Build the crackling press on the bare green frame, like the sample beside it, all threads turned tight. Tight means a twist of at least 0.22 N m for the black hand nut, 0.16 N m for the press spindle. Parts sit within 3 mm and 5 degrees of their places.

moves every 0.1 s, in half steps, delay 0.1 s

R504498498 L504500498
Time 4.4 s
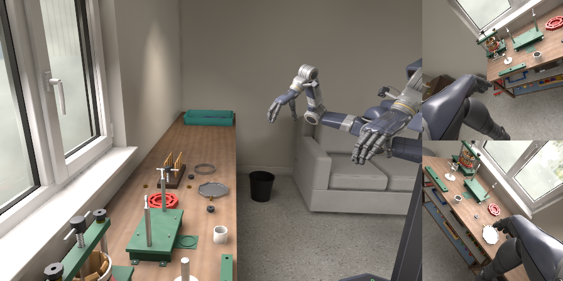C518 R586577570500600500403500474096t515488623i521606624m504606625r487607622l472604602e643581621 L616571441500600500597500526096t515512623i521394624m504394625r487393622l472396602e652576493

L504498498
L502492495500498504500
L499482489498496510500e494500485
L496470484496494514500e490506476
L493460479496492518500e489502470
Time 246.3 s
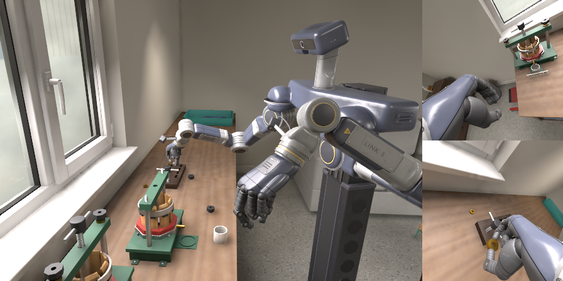C518 R454633571500600501442499582011t518529607i518564608m506545564r490542558l478541552e535609584 L522580376500600500593500536016t515469625i524437625m506437625r490459566l479461560e612565360

R461462410499480503500e440472473
R465464408498480501500e441472465
R467466407500480500500e441472461
R468468406500484500500e442472454
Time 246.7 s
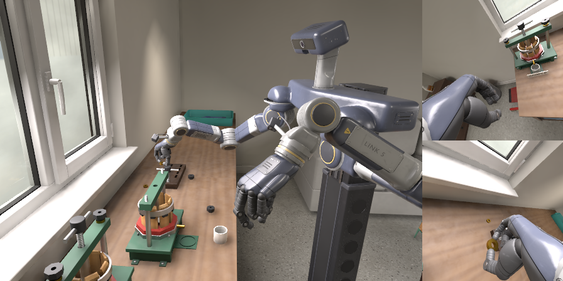C518 R446626553499600501432499573011t518529607i518564608m506545564r490542558l478541552e525604579 L522580376500600500593500536016t515469625i524437625m506437625r490459566l479461560e612565360

R472468404500490500500e443470447
R476470402e445468439
R478470403e450468431
R482472401499500503500e455468427
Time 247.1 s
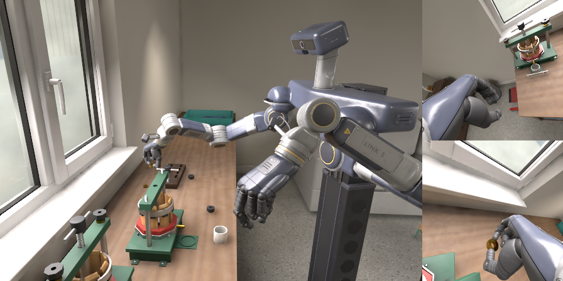C518 R439619528500600501427499568011t518529607i518564608m506545564r490542558l478541552e509595563 L522580376500600500593500536016t515469625i524437625m506437625r490459566l479461560e612565360

R487474398e460468424
R493474400
R497474400
R501478398
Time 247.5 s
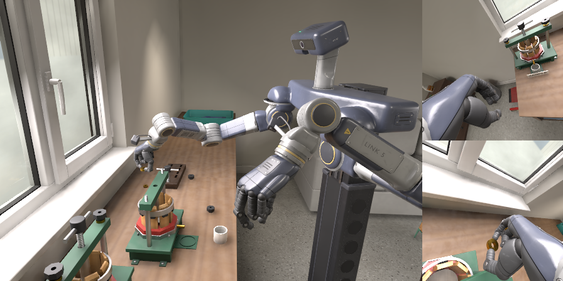C518 R436614508499600501427498568011t518529607i518564608m506545564r490542558l478541552e502590550 L522580376500600500593500536016t515469625i524437625m506437625r490459566l479461560e613566360

R508480399
R517482399e493468413
R524484399e499466417
R531486405
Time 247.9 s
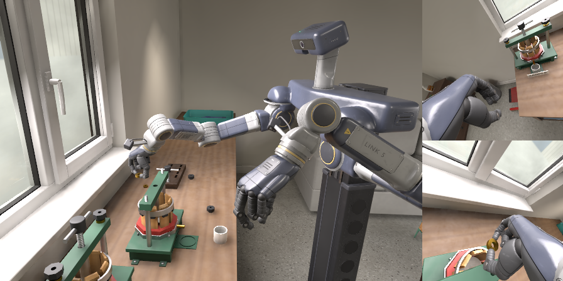C518 R438610484499600501427498568011t518529607i518564608m506545564r490542558l478541552e499583531 L522580375500600500593500536016t515469625i524437625m506437625r490459566l479461560e613565360

R539490411
R541496428
R538500448
R526512473
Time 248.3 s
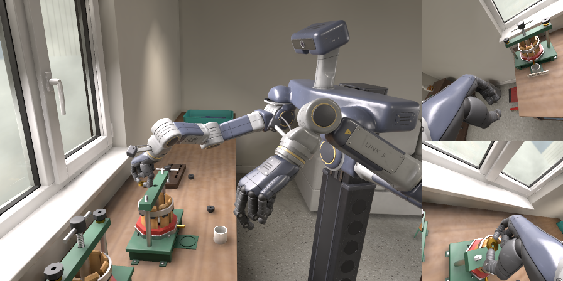C518 R446609464498600501427498568011t518529607i518564608m506545564r490542558l478541552e502579513 L522581375500600500593500536016t515469625i524437625m506437625r490459566l479461560e613565360

R512522493
R504516503
R502506504
hold
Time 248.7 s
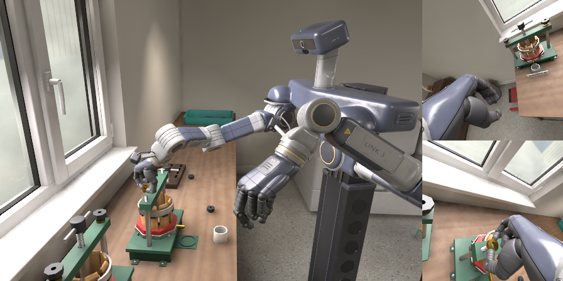C518 R448612463498600501427498568011t518529607i518564608m506545564r490542558l478541552e502581512 L522580376500600500593500536016t515469625i524437625m506437625r490459566l479461560e612565360

hold
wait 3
R503498505
hold
R502498504
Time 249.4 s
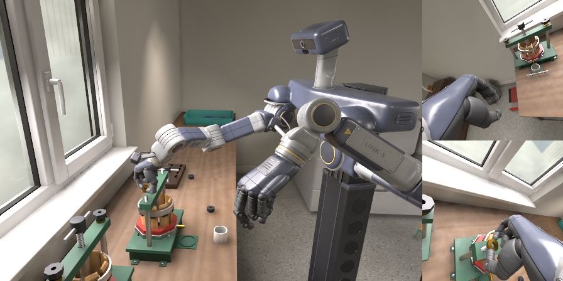C518 R448612463498600501427498568011t518529607i518564608m506545564r490542558l478541552e502582512 L522580376500600500593500536016t515469625i524437625m506437625r490459566l479461560e613565360

hold
hold
R502504504
R502510504
R502514504
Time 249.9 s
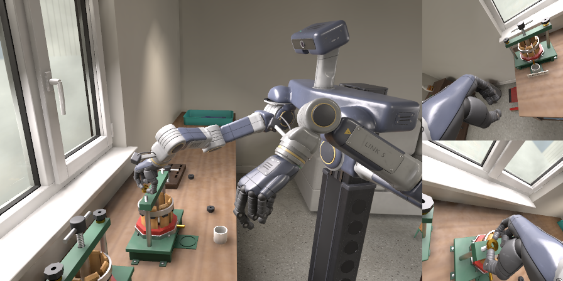C518 R448613463498600501427498568011t518529607i518564608m506545564r490542558l478541552e502582512 L522580375500600500593500536016t515469625i524437625m506437625r490459566l479461560e613565360

R501514502502500499500
R502510504
R504504503
R502504504
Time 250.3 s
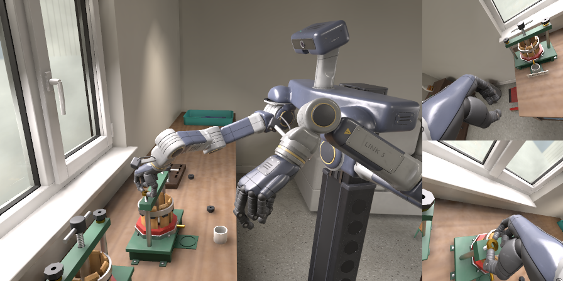C518 R448616463499600502427498568011t518529607i518564608m506545564r490542558l478541552e503583512 L522580375500600500593500536016t515469625i524437625m506437625r490459566l479461560e613565360

R502506504
R502508504
R502508504
hold
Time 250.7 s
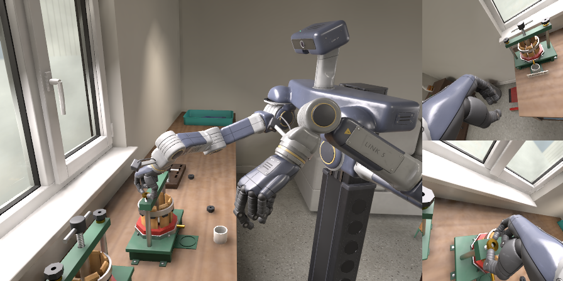C518 R448618463499600502427498568011t518529607i518564608m506545564r490542558l478541552e503584512 L522580376500600500593500536016t515469625i524437625m506437625r490459566l479461560e613565360

hold
hold
R501508502
R501516502
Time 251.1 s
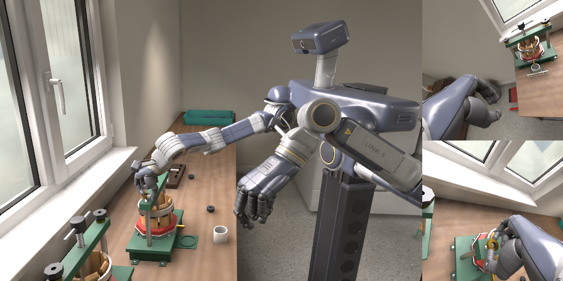C518 R448618463499600502427498568011t518529607i518564608m506545564r490542558l478541552e503584512 L522580375500600500593500536016t515469625i524437625m506437625r490459566l479461560e613565360

R502516504
R502512504t500501500i501496498
R502506504i500499499
Rt500499500i500501500
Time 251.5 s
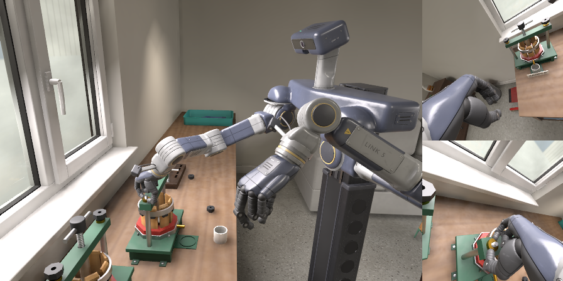C518 R448622463499600502427498568011t518529607i518564608m506545564r490542558l478541552e504586513 L522580376500600500593500536016t515469625i524437625m506437625r490459566l479461560e612565360

Rt500498500i500502500
Rt500496501i500503500
Rt499495501i499504500
Rt499494500i499506500m500499504r500500503l501499502
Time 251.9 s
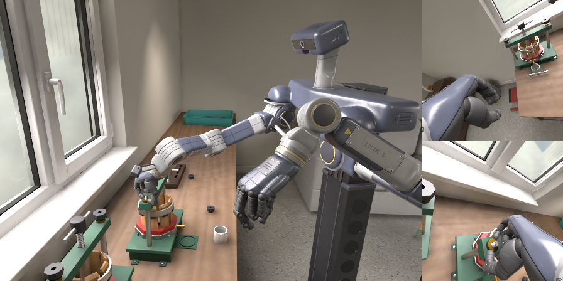C518 R448622463499600502427498568015t518526607i518567608m506545564r490542558l478541552e504586513 L522580376500600500593500536016t515469625i524437625m506437625r490459566l479461560e612565360

Rt499494499m500500506r500500504l501498503
Rm500500506r500499503l500499505
Rt500500499m500500505r500500502
R503496501t500502500m500499504r500500502l500500504
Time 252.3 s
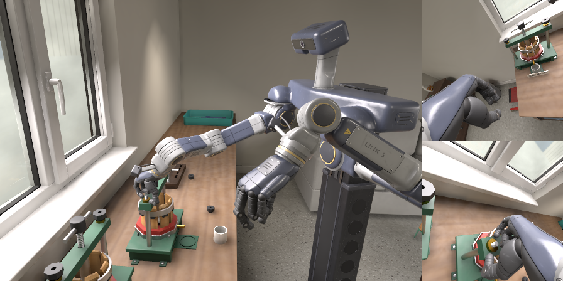C518 R448622463499600502427498568024t517519607i517572608m506544571r490541561l478539556e504586513 L522580376500600500593500536016t515469625i524437625m506437625r490459566l479461560e612565360

R504482503t500503500r500500502l501500502
R502468504r500500502e493478499
R502458504t500501500r500500502l501500501
R501454502l500500501
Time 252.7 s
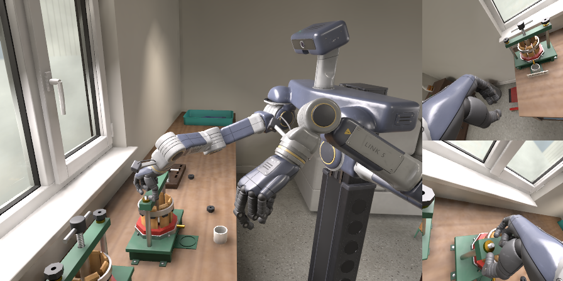C518 R448616463499600502427498568020t517522607i517572608m506543574r490541564l479539559e503583513 L522580376500600500593500536016t515469625i524437625m506437625r490459566l479461560e612566360

R503460501
R502470504r500499501
R502484504
hold
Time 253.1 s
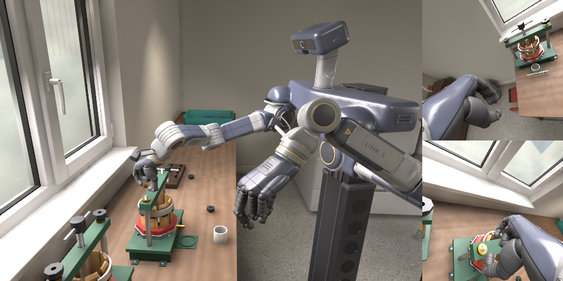C518 R448609463499600502427498568020t517522607i517572608m506543574r490540565l478539560e502580512 L522580375500600500593500536016t515469625i524437625m506437625r490459566l479461560e612565360

hold
R502498504
B497496505
B492487514
B487478524
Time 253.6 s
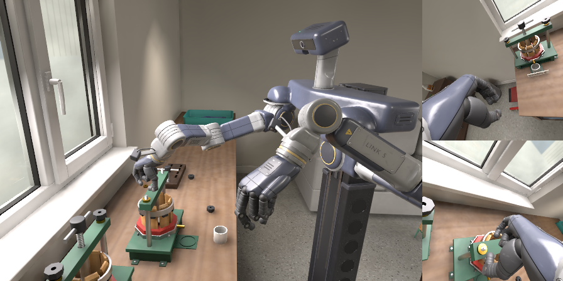C518 R449610462499600502426498567020t517522607i517572608m506543574r490540566l478539560e503579513 L525581376500600500593500538016t515469625i524437625m506437625r490459566l479461560e616565363

B482470533
B477462541
B474455548
B472450554
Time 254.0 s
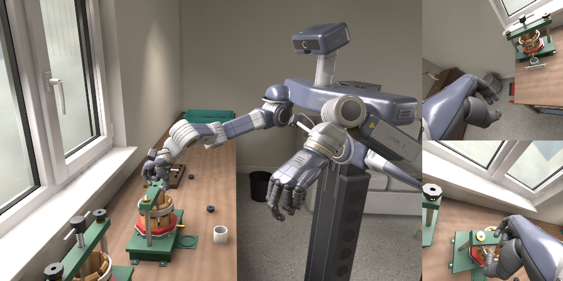C518 R458609463499600502419498559020t517522607i517572608m506543574r490540566l478539560e505580517 L543580384500600500588500547016t515469625i524437625m506437625r490459566l479461560e631565377

B470447558
B468445560
B468443561
B468443561
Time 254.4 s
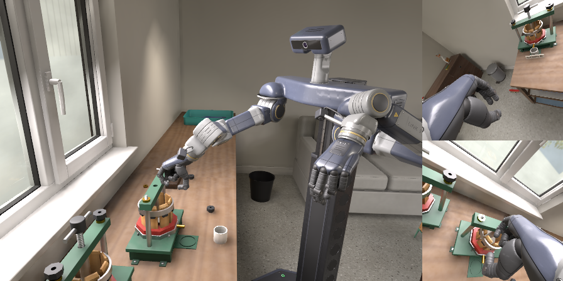C518 R473609463499600502410498543020t517522607i517572608m506543574r490540566l478539560e509579525 L570580402500600500578500562016t515469625i524437625m506437625r490459566l479461560e657565410

B469446559
B471450555
B474454550
B477460543
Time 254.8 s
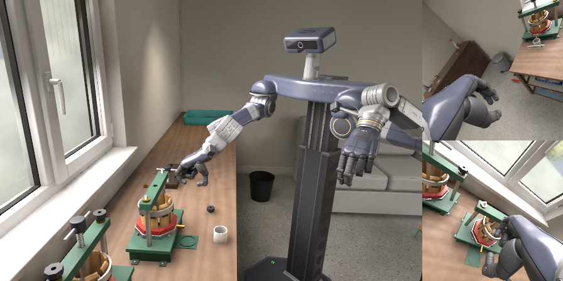C518 R487609467498600501404498527020t517522607i517572608m506543574r490540566l478539560e512579534 L594580424500600500566501575016t515469625i524437625m506437625r490459566l479461560e679565448

B481468535
B485476527
B490484518
B496493508
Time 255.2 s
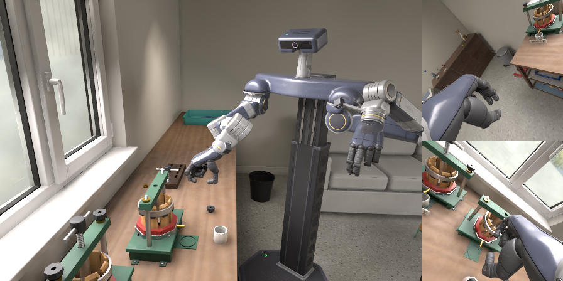C518 R495609471498600501401498516020t517522607i517572608m506543574r490540566l478539560e513579541 L605580440500600500558501582016t515469625i524437625m506437625r490459566l479461560e689566476

hold
hold
hold
hold
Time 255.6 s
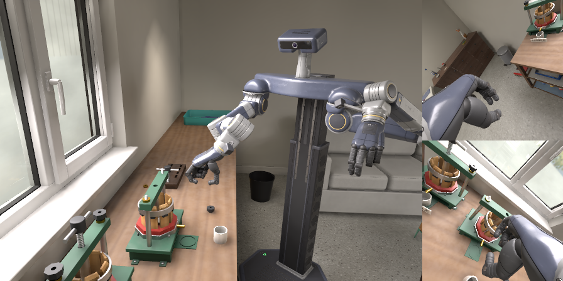C518 R495609469498600501401498516020t517522607i517572608m506543574r490540566l478539560e513579541 L606581438500600500557500582016t515469625i524437625m506437625r490459566l479461560e689566477

hold
hold
hold
hold
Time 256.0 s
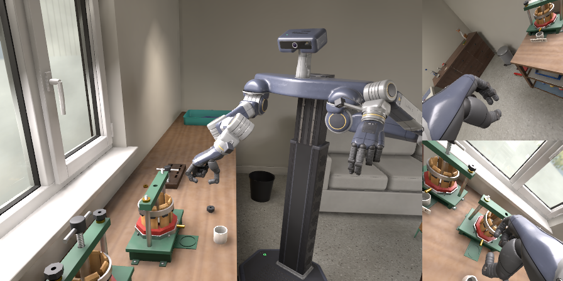C518 R495609471498600501401498516020t517522607i517572608m506543574r490540566l478539560e513579541 L606580439500600500557500582016t515469625i524437625m506437625r490459566l479461560e689565477

hold
R479496516500498500500t500499500
R454492533500492500500
R430492548499480498500
